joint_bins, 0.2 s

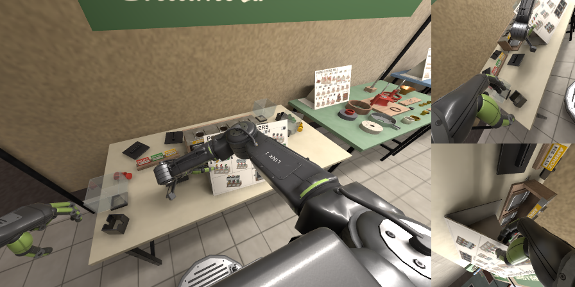R joints 78 3 -115 77 49 -113 39, 469 -153 134, -19 -95 -26, 87 -4 -49, 17, tips 15 31 124, 24 63 126, 6 63 125, -10 40 66, -21 40 59. L joints 70 99 -74 137 87 -48 3, 333 301 254, 0 0 -100, -82 58 0, 59, tips 15 -10 125, 24 -84 125, 6 -84 126, -10 -40 66, -22 -39 60. Torso joints 462. Base. Head -21 45. Camera 98 -27 674, 66 -26 -71, -37 -93 0

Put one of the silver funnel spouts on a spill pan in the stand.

129 117 132 117 130 125 122 44 128 128 128 128 128 128 128 128 128 128 128 128 128 128 128 127 111 132 112 127 122 127 156 128 128 128 128 128 128 128 128 128 128 128 128 128 128 128 128 128 128 128 128 128
